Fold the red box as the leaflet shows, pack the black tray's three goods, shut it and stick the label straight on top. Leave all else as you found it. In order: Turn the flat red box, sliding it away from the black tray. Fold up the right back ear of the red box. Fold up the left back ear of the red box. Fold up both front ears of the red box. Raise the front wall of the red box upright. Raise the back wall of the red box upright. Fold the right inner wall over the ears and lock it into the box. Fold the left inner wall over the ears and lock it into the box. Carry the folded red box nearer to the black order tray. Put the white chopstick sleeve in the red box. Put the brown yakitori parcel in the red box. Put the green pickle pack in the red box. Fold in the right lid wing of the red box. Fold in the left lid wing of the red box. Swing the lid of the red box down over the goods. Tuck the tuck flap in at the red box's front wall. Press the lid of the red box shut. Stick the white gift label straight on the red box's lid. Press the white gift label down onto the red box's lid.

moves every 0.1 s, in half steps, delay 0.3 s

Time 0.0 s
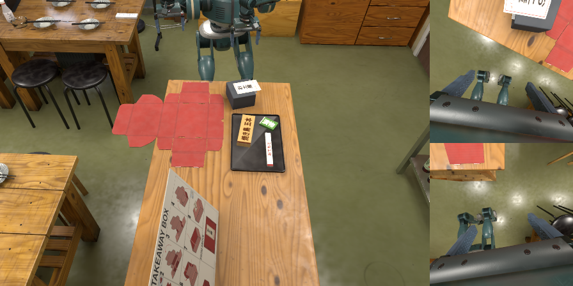C550 R448725615500600499402499483110e401687672 L538731593500600500402500482110e592688643

hold
B500499500
B501497501
B501494501
B502490502
B502487502
B503484503
B503481503
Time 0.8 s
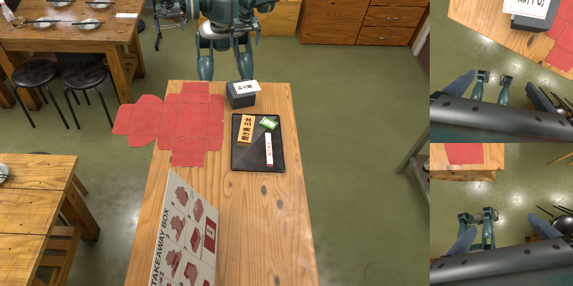C550 R447725615499600499402499482110e400687671 L537731592500600500402500482110e591688643

B504478504
B504475504
B505473505
B505471505
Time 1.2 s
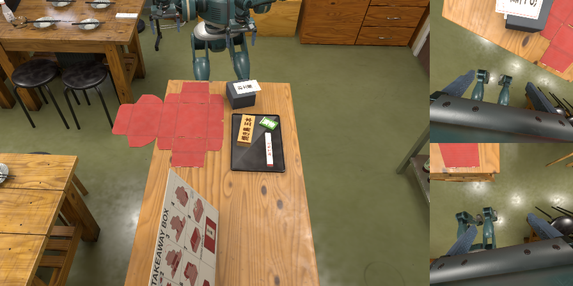C550 R441725612499600499402499482110e394687668 L532731590500600500402500482110e585688642

B505469506
B506466506
B506464506
B507463507
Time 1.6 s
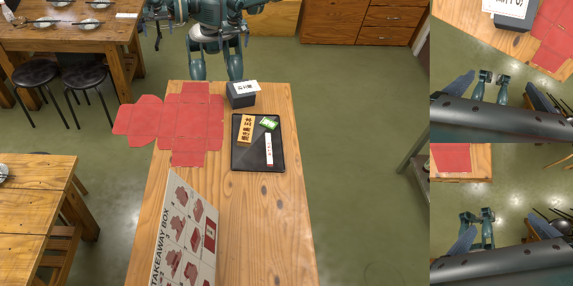C550 R432725607499600499402499480110e384687663 L523731586500600500402500480110e575688639

B507462507
B507461507
B507460507
B507459507
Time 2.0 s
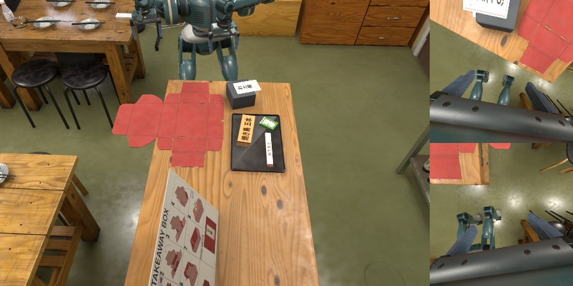C550 R420725600500600499402499479110e371687655 L511731581500600500402500478110e562688635

B507459507
B507459507
B507460508
B507460508
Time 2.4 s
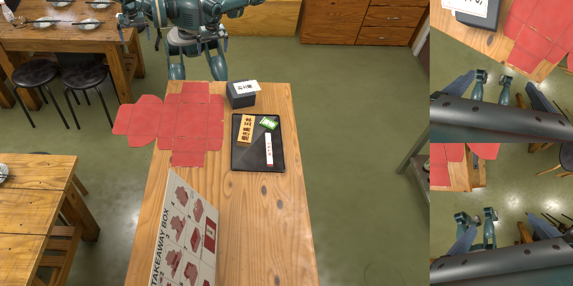C550 R406725593500600499403499476110e356687646 L498731576500600500403500476110e548688630

B507461507
B507461506
B506463506
B506464507
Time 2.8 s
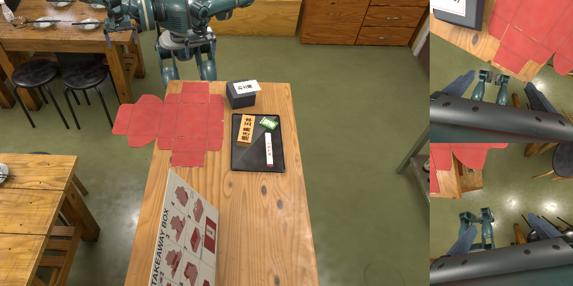C550 R393725584500600499403499474110e341687637 L484731569500600500403500474110e534688625

B506467506
B506469506
B505471505
B504473505
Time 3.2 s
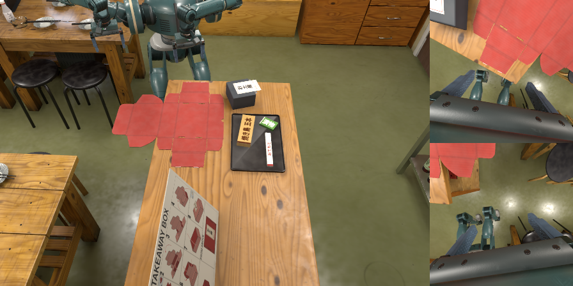C550 R380725576500600499404499473110e328687628 L472731563500600500404500472110e520688619

B504475504
B504478504
B503481503
B503484503
